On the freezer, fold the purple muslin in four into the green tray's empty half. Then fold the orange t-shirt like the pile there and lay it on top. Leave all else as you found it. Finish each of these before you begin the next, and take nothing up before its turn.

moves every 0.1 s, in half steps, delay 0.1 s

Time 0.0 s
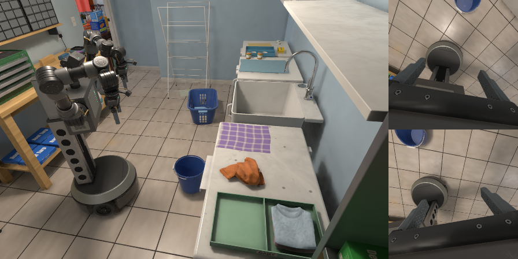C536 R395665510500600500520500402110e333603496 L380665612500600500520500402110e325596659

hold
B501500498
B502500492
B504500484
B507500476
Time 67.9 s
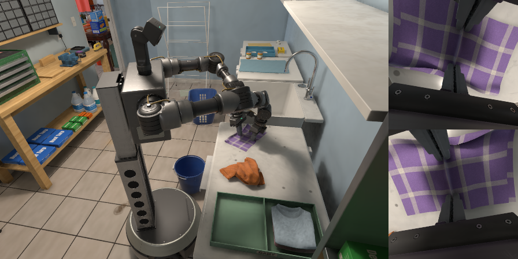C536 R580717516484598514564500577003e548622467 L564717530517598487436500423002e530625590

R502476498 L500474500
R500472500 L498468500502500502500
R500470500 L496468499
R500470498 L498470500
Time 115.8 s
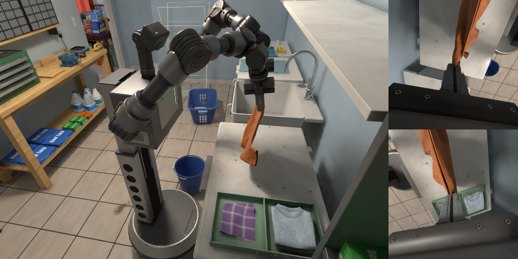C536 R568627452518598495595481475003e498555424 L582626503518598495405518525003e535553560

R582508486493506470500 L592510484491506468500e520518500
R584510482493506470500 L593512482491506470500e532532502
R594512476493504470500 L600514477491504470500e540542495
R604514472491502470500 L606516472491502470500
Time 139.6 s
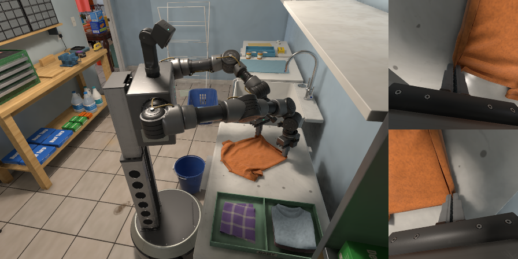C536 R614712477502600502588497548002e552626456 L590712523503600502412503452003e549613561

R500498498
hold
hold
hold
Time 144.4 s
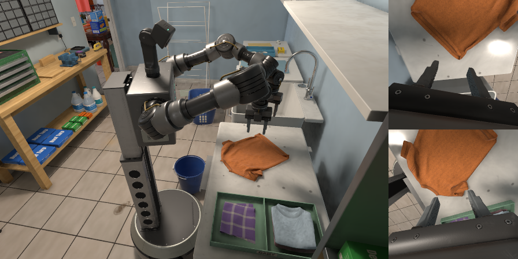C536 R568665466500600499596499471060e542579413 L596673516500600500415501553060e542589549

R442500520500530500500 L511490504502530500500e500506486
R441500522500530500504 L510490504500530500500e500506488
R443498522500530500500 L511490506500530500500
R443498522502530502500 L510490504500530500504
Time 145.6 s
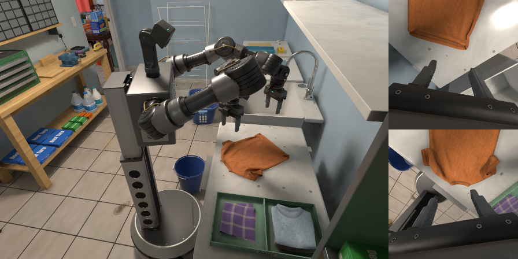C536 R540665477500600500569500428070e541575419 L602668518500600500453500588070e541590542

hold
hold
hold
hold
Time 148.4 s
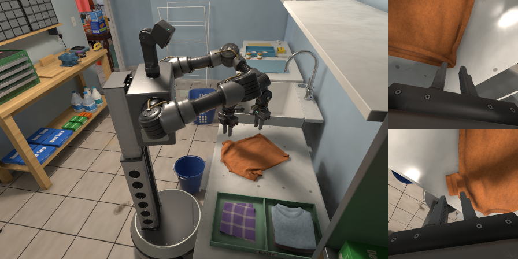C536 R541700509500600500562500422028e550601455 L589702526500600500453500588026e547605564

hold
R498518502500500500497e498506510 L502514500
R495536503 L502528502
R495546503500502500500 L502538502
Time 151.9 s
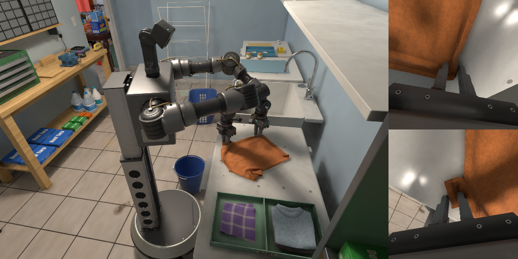C536 R540717510500600500561500420021e551615460 L590717526500600500454500589022e549617563

hold
L500506500
R500506500
hold
R500506500500500500496 L500506500500500502493
hold
R500504500
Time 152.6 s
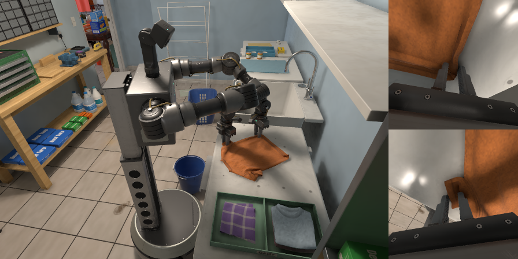C536 R540717510501600499561499420021e551615460 L590717526500600499454501589022e549617563

L500506502502500500504
R500506502
hold
R500504502502500502494 L500506502500500502496
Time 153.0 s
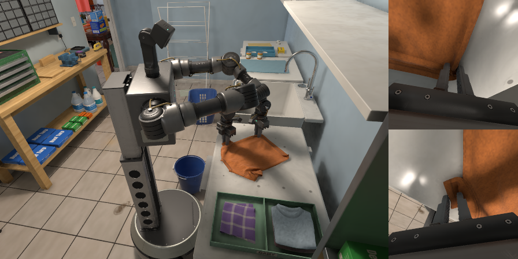C536 R540717510501600499560499420017e551615460 L590717526500600500454501589016e549617563

hold
R500506500
hold
R500506502500498500494 L500506502502500500494
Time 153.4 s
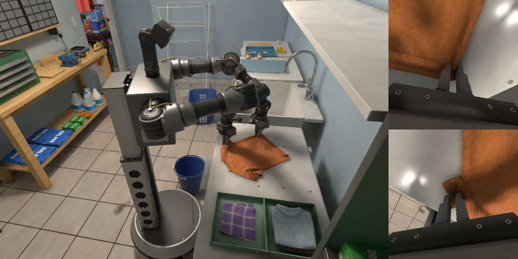C536 R540717510500600499560500420011e551615460 L590717526500600499454501589012e549617563

R500504502500498500494 L500506502502500500494
hold
R500506500
hold
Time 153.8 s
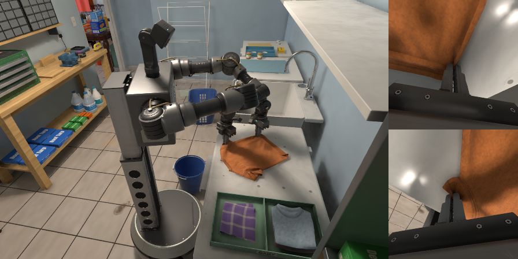C536 R540717510500600499561499421003e551615460 L590717526500600500454500589004e549617562

hold
hold
hold
hold
hold
hold
hold
hold
hold
hold
R500504500
hold
R500506500
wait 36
R497488506 L500502502
R496472510 L502494500
R496462510502500500500 L502490498500498502500
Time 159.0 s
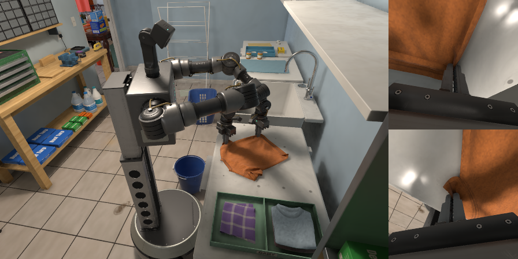C536 R539715511500600499561500421003e551614460 L590717526500600500454500589004e549617562

R497462504 L503486496500498500495
R498462502502498500500 L503486494
R500464500 L503486492
R501464496502496502500 L505488495502500502500
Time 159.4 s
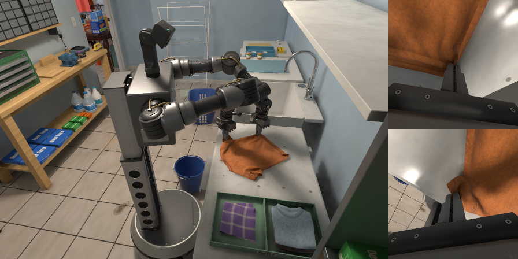C536 R539708512500600501562500421003e550609459 L590714525500600500453500588002e549615562

R504464490504496503500 L505490495
R509464483504494503500 L503490492
R512466478504494503500e502470464 L504490490502500500500
R513468474504494503500e500468464 L504490490
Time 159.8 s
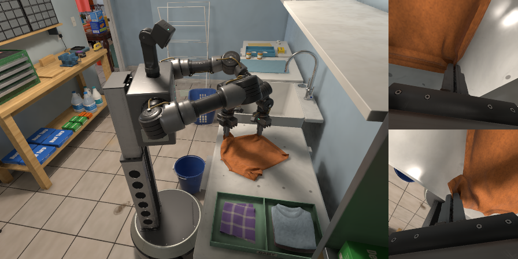C536 R540701509498600503564503423003e551604455 L591712524499600501453499588002e549614559

R513472472504494501500e504478456 L503492492502500500500
R515478472504494501500e504484456 L506494491502500500500
R515484472506494503500 L506494491504500501500
R515486470508494503500 L506494489
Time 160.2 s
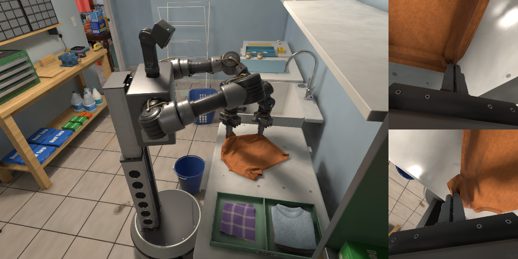C536 R543695504497600505567506426003e551599446 L592711522499600502453498588002e548614556

R516488468508492503500 L506494489
R516490468510492504500 L506494487502500502500e500512478
R518492469510492504500 L506496489504500503500e499516471
R518494467510492504500 L504498487
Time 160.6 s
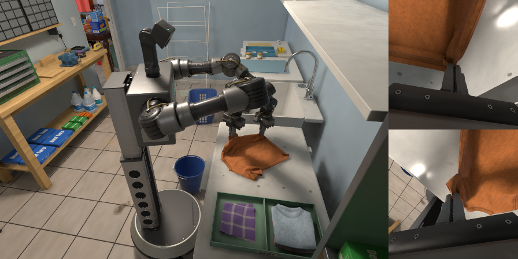C536 R546693498495599511571512430003e552598436 L594709520498600503453496588002e548615552

R516496464510490504500 L506498487504500501500
R516498466510492504500 L506498489
R516502466510492504500 L504500490504500503500
R515506470510492504500 L504502490
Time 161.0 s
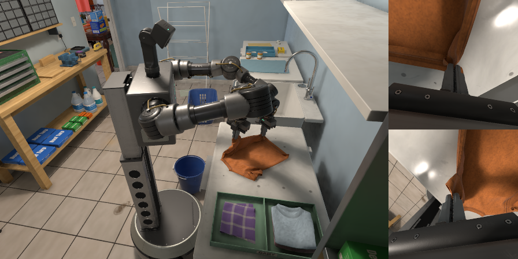C536 R550692491491598517574518435003e552599424 L595709518497600506453494588002e548617546

R517510471510492504500 L506502491
R518512469510494504500 L506502491502500500500
R515514470510494504500 L505502493504498501500
R513518470510492502500e493516456 L503504492
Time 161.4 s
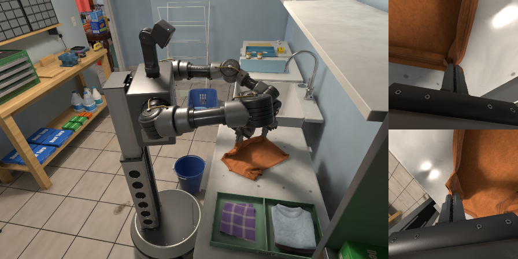C536 R553694485488596523577524441003e551603414 L596710516496600507453492588002e547619540

R513520470510492502500 L503504492504500501500
R512514480 L501504494
hold
hold
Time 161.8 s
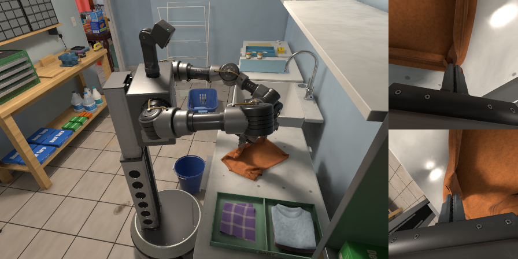C536 R555697480486595528579528445003e550606406 L596710514495599509453490588002e545621535

hold
hold
hold
hold
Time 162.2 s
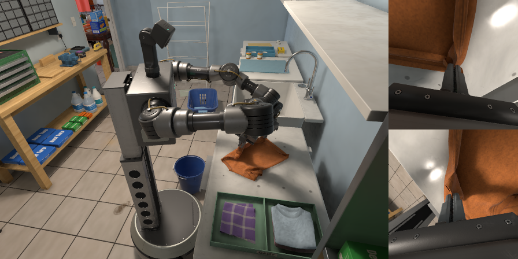C536 R555697481486595528579528445003e550606406 L596710515495599509453490588002e545621535

R498500500 L500500500
L500500500
hold
hold
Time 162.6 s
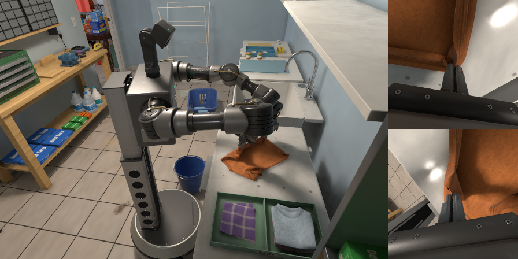C536 R555697480486595528579528445003e550606406 L596710514495599509453490588002e545621535

hold
R500500502 L499500504 B500500499
R501500504500498500500 L499500508 B500500497
R501498506 L498500510500498500500 B500500493
R501498506500498500500 L498500510 B500500490
R501500508500498500500 L498500512500496500500 B500500488
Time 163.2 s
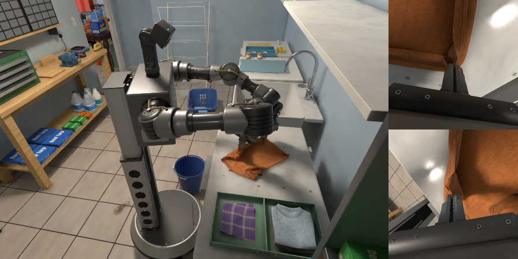C536 R555697480486595528579528445003e549606406 L596710514495599509454490588002e546621535

R502500513500496500500 L497500518 B500500487
R503500519500494500500 L497500526500496502500 B500500484
R502500525500494500500 L496500534500494502500 B500500482
R501500527500494500500 L496500536500492500500 B500500481
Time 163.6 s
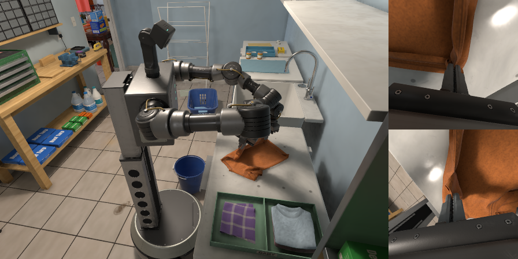C536 R555697478486595528578528444003e547606404 L597711511495599509455490589002e549620535

R503500529500494500500 L493498539500492500500 B500500480
R504498533500492500500 L494498544500492500500 B500500478
R504500535500492500500 L494498548500492500500 B500500477
R506500538500490500500 L495500550500492500500 B500500477
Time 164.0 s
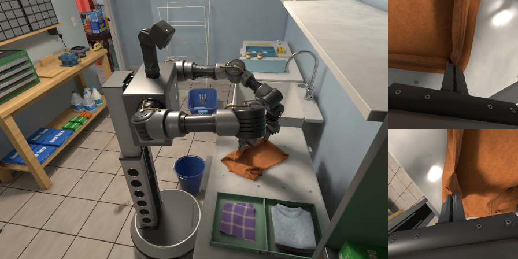C536 R555697476486595528577528443003e543607404 L597710509495599509456490589002e554618538

R506500538500490500500 L495500554500490500500 B500500477
R507498540500490500500e510496544 L495500554500490500500 B500500477
R505500540500490500500e510494546 L494500556500490500500 B500500477
R505500540500490500500 L493500554500490502500 B500500477
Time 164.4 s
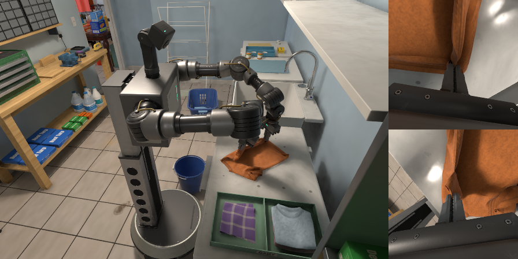C536 R555697476486595528577528442003e539607404 L597710508495600509456490589002e559616541

R505500540500490500500 L493500554500490502500 B500500479
R505498540502490500500 L493500552500490500500 B500500480
R505500540500492500500 L495500552500490500500 B500500482
R506500536500492500500 L496498548500492500500 B500500483
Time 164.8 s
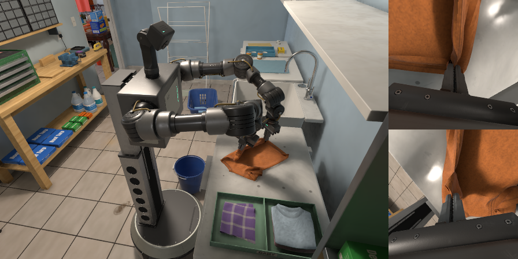C536 R555697476486595528577528443003e535606407 L597710509495600509456490589002e564615545

R504500533500492498500 L494498544500492500500 B500500486
R503498529500492498500 L495500540502494500500 B500500488
R503498527500494500500 L496500536502494500500 B500500490
R504500521500494500500 L497500530500494500500 B500500492
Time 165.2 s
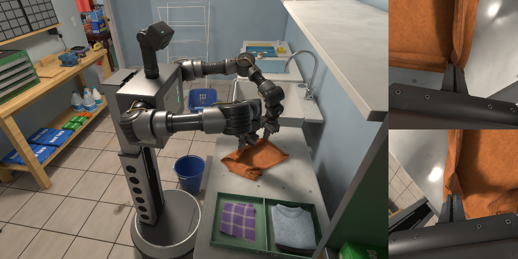C536 R555697478486595528578528444003e533607409 L597710511495600509455490589002e567614549

R503500517 L498500524 B500500495
R502500514500496500500 L498500522500496500500
R500500512 L497498516
R501500508500498500500 L498498512500498500500
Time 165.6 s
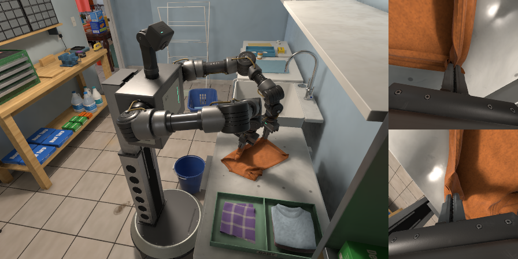C536 R555697479486595528578528445003e532607412 L597711513495600509454490588002e568613552

R501500504500498500500 L499500508500498500500
L499500506
R500500502
hold
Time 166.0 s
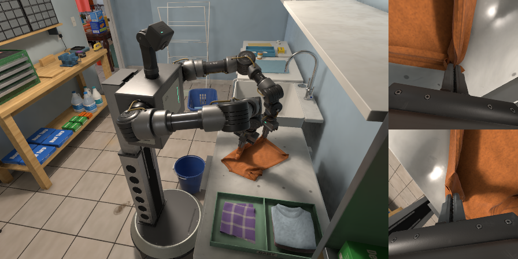C536 R555697481485595528579528446003e532607414 L596710515495600508453490588002e568613554

hold
hold
hold
R492488511 L498496502
R484478524500502500500 L495494503498500498500
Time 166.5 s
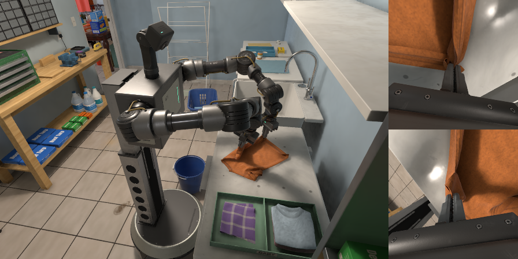C536 R555697481485595528579528446003e532607414 L596710516495600508453490587002e568613554

R480472533 L495492505496500497500
R480476535500504500500 L495492505496500497500
R480480535 L495494505496502497500
R480486533500502502500 L495496505
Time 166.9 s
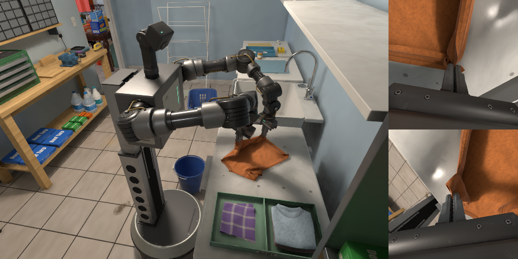C536 R552693487486595528578528445003e532605416 L596709516496600507452492588002e568612557

R480490531500502502500 L495498505496500499500
R478496533500504502500 L497498508496500499500
R479500537500504502500 L494500509496500497500
R479506537502504502500 L494500509496500497500
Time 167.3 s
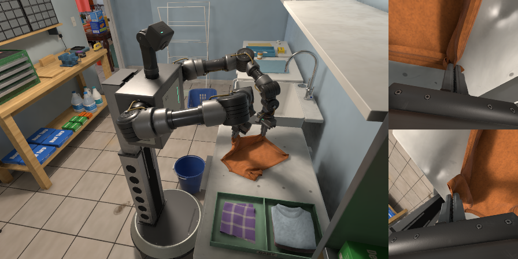C536 R548691494485595528577529443003e533604420 L595709518498600504453495588002e568612561

R479508537502504502500 L494502509
R479512537502504502500 L494502509496500499500
R479514537502504502500 L494504509496500497500
R481516537502506502500 L494504509
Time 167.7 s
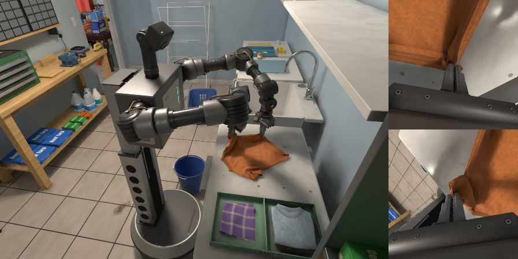C536 R544693501485595529575530441003e533607425 L593709520499600502453498588002e567612565

R482518535502506502500e502512523 L496504510498500498500
R482518531502506502500 L496504510498500500500
R485520528501504504500 L494504509498500500500
R485522530503504505500 L495504507
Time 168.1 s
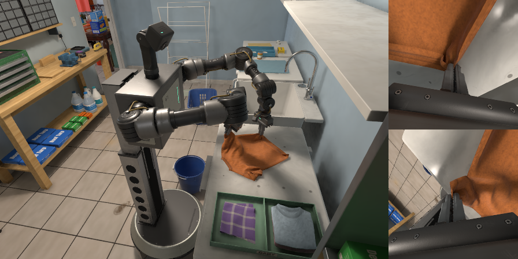C536 R541696507484594530572532438003e534610430 L593710521500600500453500588002e567613569

R485528530503506505500 L495506507
R487530528502506502500 L497508508
R490532525502506502500 L497508508
R488532522502506502500 L497508506
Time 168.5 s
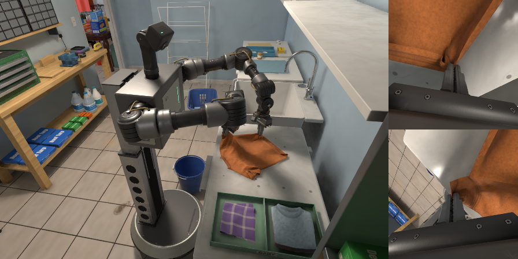C536 R538701513483593532569535436003e534615434 L592711523500600500453500588002e566613571

R491522515 L497504504
hold
hold
hold
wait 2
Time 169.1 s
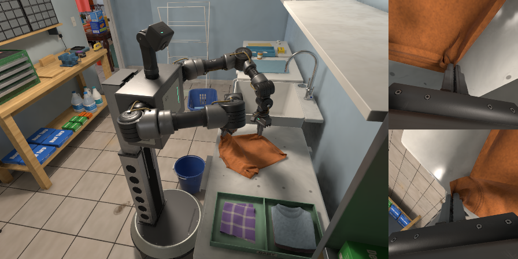C536 R536706516483593533567536435003e535620436 L591712524500600500453500588002e566614572

R504490489498500498500 L501496496500506500500
R508480479495500495500 L503492494500510500500
R511474471493500493500 L503490492500512500500
R511476471493500493500 L504490490500512500500
R513478472495498495500 L504492490502508500500
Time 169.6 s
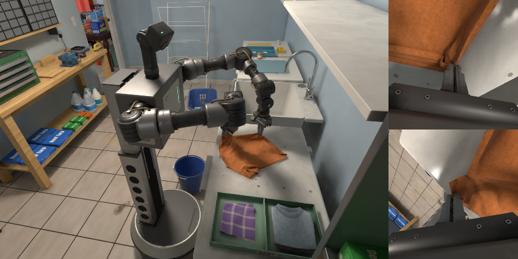C536 R538703513485594530568532434003e535616435 L592711523500600500458500591002e566613571

R513480470 L506494491506504501500
R514482468500496498500 L504496490508500503500
R514484466 L504496489508500503500
R514488466502496498500 L504496489508500503500
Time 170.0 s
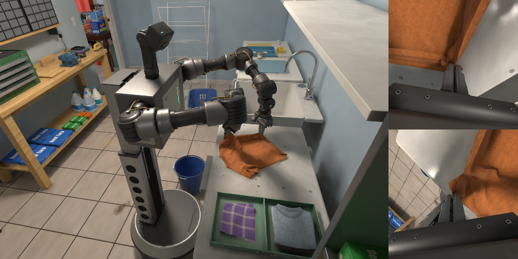C536 R540699508487595528569529434003e534612431 L593710521499600502461498592002e567612566

R512494468502496500500e499490473 L504498489508500503500
R514498468504496501500e498490467 L504500490508500503500
R514500466504496501500e498500465 L504500490508500501500
R514502464506496501500e497504457 L504500490508500501500
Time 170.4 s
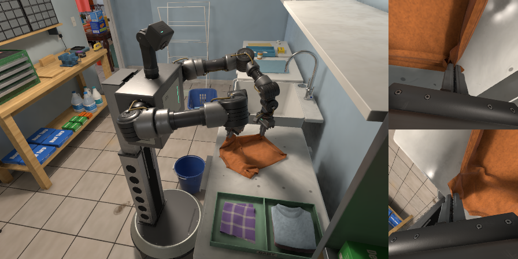C536 R543697501487595530571530436003e534610424 L594709519497600508461492592002e568612560

R514502466508496501500 L504498489508500503500
R514504468508494501500 L504500490508500503500
R513506470508494501500 L504502490508500503500
R513508470508496501500 L504504490510500504500
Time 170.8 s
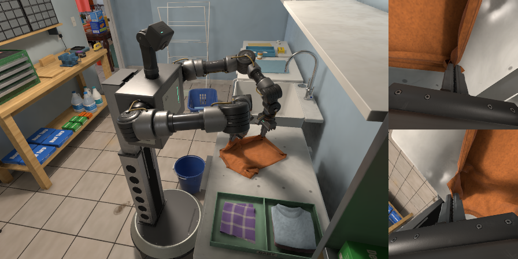C536 R546697495486593533573532439003e533611416 L594709517495599512461487591002e568612553

R513514470510496502500 L504504490510500504500
R511518471510496502500 L504504490510500504500
R511522473510496502500 L504504490511500504500
R508524477510496502500 L503506492511500504500
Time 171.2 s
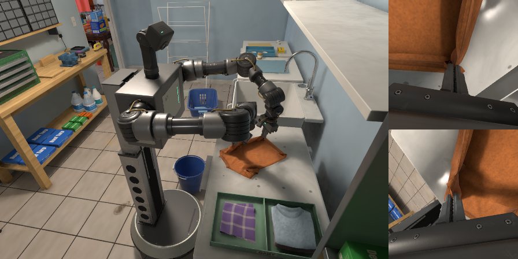C536 R549700488483591539574537445003e532614409 L595710515492598519462480590002e567613545

R510526479512496502500 L503506492510500504500
R507528481512496502500 L503506494510500504500
R507528483510496502500 L501504494510500504500
R507532485510496502500 L501506496511500504500
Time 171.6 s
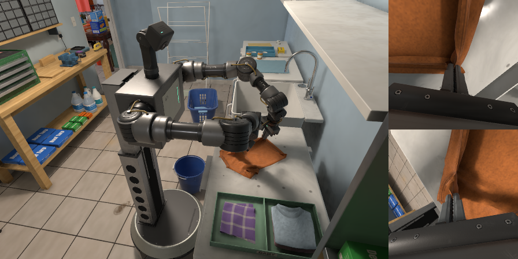C536 R550705484481587545575542450003e531620403 L596711514489596525462472588002e566616536

R506530487510496502500 L501506496510500504500
R501522492
hold
L500500502502500500500
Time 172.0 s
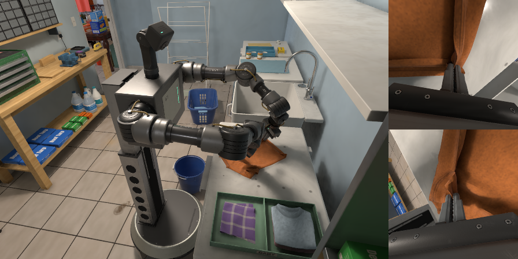C536 R551710481479584550576546454003e531626400 L596712513487594531463467587002e565619528

R500498502500500500500
hold
R500500498
hold
